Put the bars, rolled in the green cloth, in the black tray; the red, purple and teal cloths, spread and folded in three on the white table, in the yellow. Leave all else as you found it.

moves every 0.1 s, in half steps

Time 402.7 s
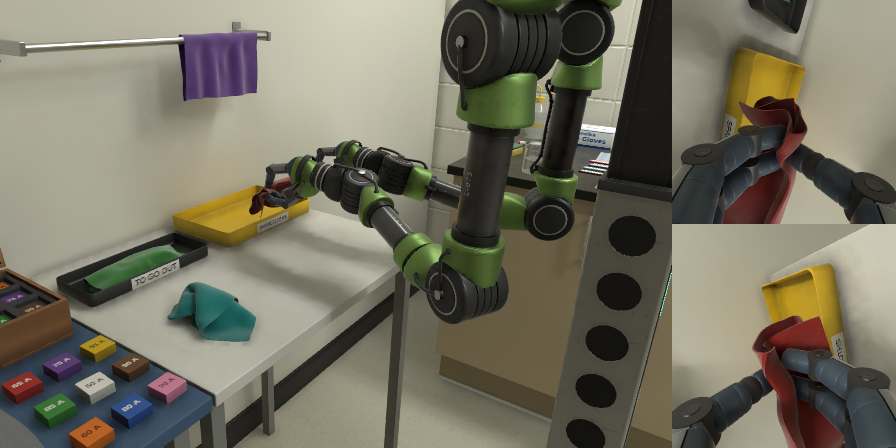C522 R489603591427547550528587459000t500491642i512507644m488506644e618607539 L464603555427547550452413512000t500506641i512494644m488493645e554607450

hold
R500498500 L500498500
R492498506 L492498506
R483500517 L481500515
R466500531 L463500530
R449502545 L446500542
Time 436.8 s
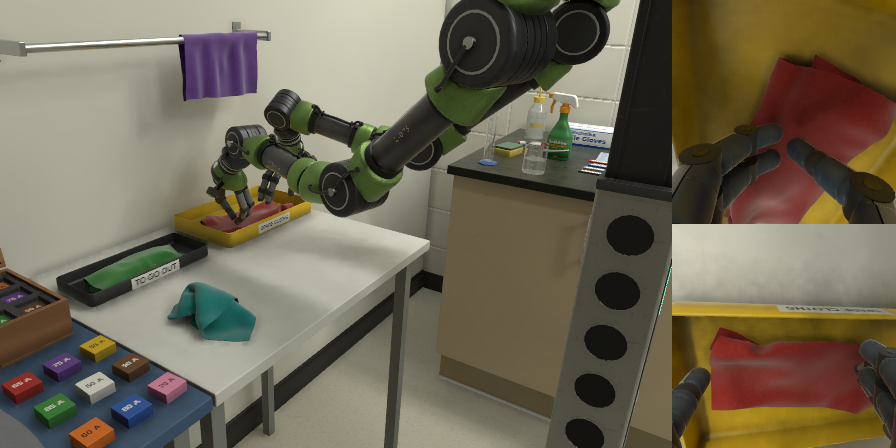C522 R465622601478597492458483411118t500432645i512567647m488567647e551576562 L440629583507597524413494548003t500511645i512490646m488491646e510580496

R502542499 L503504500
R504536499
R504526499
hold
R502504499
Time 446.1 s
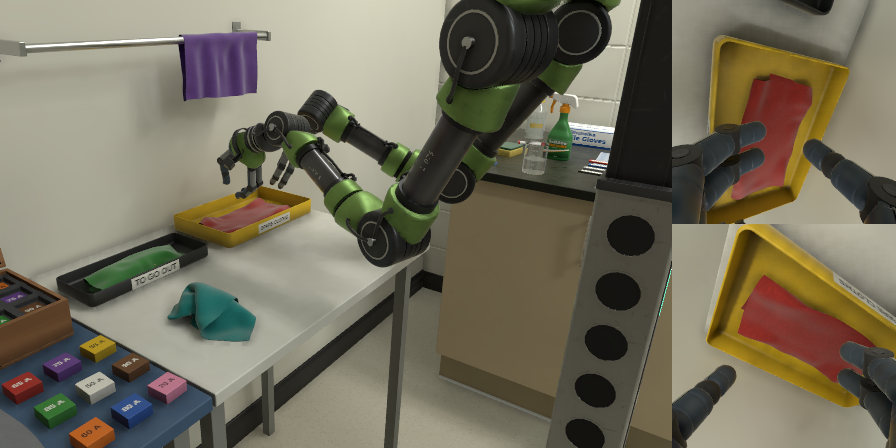C522 R466605604454586521501525403082t500452646i512552647m488551647e568592553 L442604568464585538421450536030t500524646i512477647m488477646e527597480

R516472482535476505500t500497500i500497500m500499500 L511472478512494521500t500502500i500497500m500497500
R516472482538476505500t500502500i500499500m500498500 L512474480512494521500i500498500
R516472482538476505500t500507499i500497500m500495500 L511474478512494521500t500502500i500497500m500497500
R516472482541476505500t500501500i500499500m500499500 L509474480512494521500t500502500i500498500
R514472483541476505500t500506500i500493500m500494500 L509474480513494523500t500503500i500498500m500497500
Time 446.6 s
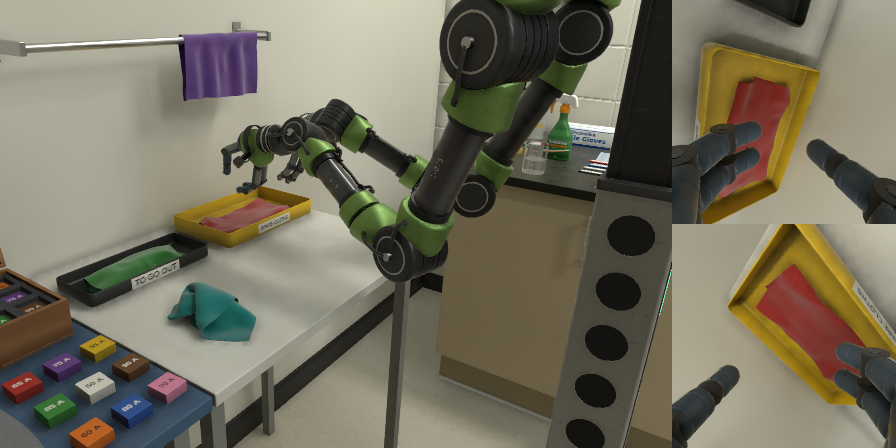C522 R469599601446577536517551416076t500455646i512549647m488547647e578598548 L444598564449574543429435527036t500527646i512474647m488474646e534601474

R513474481541476505500t500498500i500496500m500498500 L510476481513496523500i500498500
R512474483539478507500t500501500m500496500 L512476483513496523500t500503500i500497500m500498500
R511474486539480510500t500502500i500499500 L510476484513494523500i500498500
R510474487539480510500t500502500i500496500m500497500 L509476485515494521500t500503500i500497500m500498500
R508472488537482511500t500505500m500497500 L507476486515494521500m500498500
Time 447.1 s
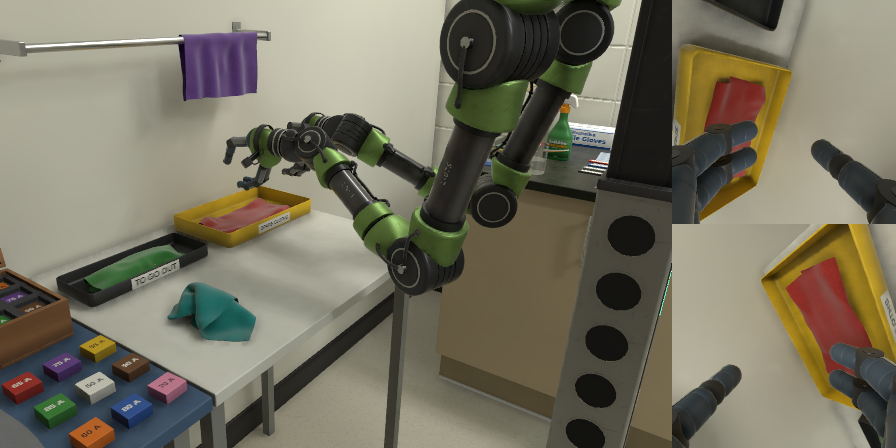C522 R471593598436561547526574438069t500457646i512543647m488543647e589603545 L445593561436560548440422517043t500531646i512470647m488471646e540604467

R507474489536484512500t500502500i500497500m500497500 L507474489515496524500t500502500i500497500m500497500
R506472492533486515500t500504500i500497500m500497500 L505474491515496524500
R505474493528486516500t500510498i500493499m500492499 L505474493515496524500t500502500m500498500
R505472496525490518500t500502500i500498500m500499500 L503474497517496524500
R502472499525492521500t500499500i500498500m500499500 L500472500517496527500i500499500m500499500
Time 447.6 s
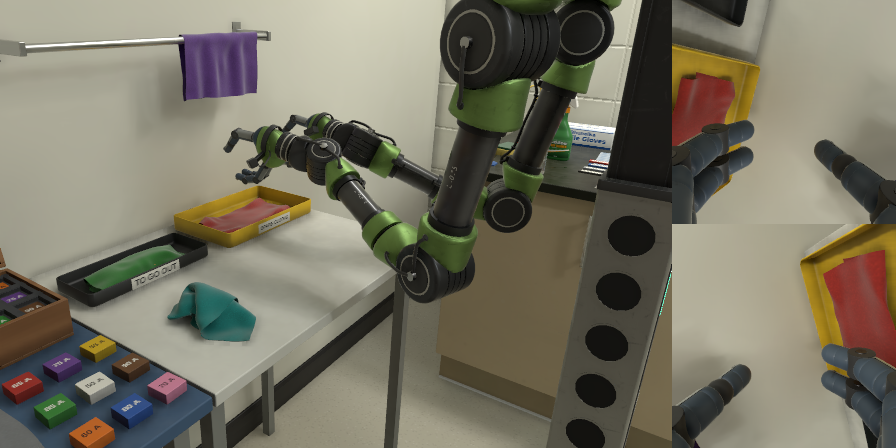C522 R471587597426542552521589459056t500464645i512538646m488537646e597605543 L445587560425541552455411506047t500533646i512468647m488468646e544605463

R498470504523494525500 L497472503520498528500m500499500
R494470505524496529500 L494468505521498529500t500501500i500499500m500499500
R489466509522498533500 L488468507524498532500m500499500
R485466510522498536500t500501500i500499500m500499500 L485464510526500535500t500501500i500499500m500499500
R482462512522500539500 L485464513528500537500m500499500
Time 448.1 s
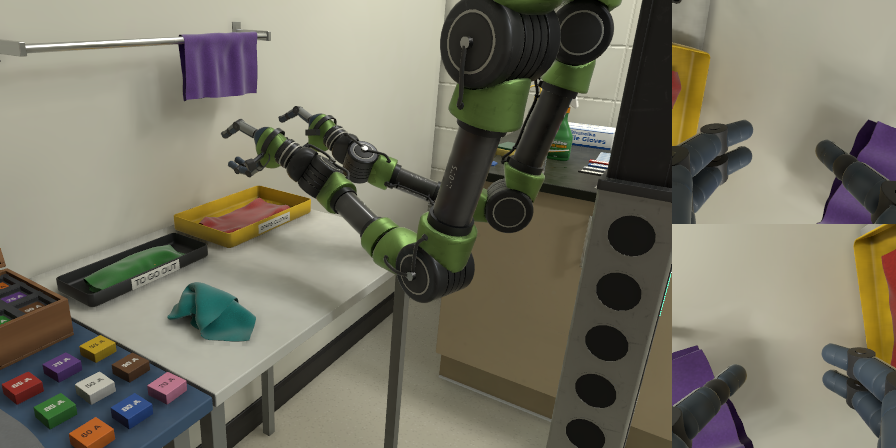C522 R469580599418515555500597475059t500462645i512538647m488538647e598605544 L443580561418514555476403489049t500534646i512467647m488467646e543605463

R480462511522500539500 L483462514529502536500t500501500i500499500m500499500
R480464511522500539500i500499500m500499500 L483462517528502534500m500499500
R479466512520500538500 L481464515527502533500t500501500i500499500m500499500
R479468512519500536500i500499500m500499500 L481468515525502531500
R480470511517500533500 L483472514523502528500t500501500i500499500m500499500
